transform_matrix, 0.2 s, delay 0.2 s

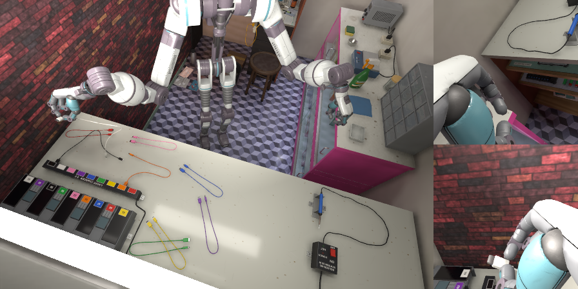R 488 -792 359, 42 -49 -76, -63 -76 15, 1, tips 24 43 134, 27 73 135, 9 56 79. L 620 482 201, 0 1 -100, -94 -34 -1, 2, tips 24 -42 133, 27 -75 135, 9 -54 93. Base. Camera 1146 -322 1102, -48 15 -86, 22 97 5
right matrix: 0.659 -0.626 0.418 0.488 -0.413 -0.765 -0.494 -0.792 0.629 0.153 -0.762 0.359; gripper: 0.001; thumb: 0.024 0.043 0.134; index: 0.027 0.073 0.135; middle: 0.009 0.056 0.079
left matrix: 0.345 -0.939 0.002 0.620 -0.939 -0.345 0.012 0.482 -0.011 -0.006 -1.000 0.201; gripper: 0.002; thumb: 0.024 -0.042 0.133; index: 0.027 -0.075 0.135; middle: 0.009 -0.054 0.093
base: 0.000 0.000 0.000

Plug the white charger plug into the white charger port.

right matrix: 0.753 -0.604 0.261 0.473 -0.514 -0.787 -0.340 -0.835 0.411 0.121 -0.904 0.244; gripper: 0.000; thumb: 0.026 0.056 0.127; index: 0.029 0.063 0.129
left matrix: 0.345 -0.939 0.002 0.621 -0.939 -0.345 0.013 0.482 -0.011 -0.006 -1.000 0.201; gripper: 0.003; index: 0.026 -0.075 0.135
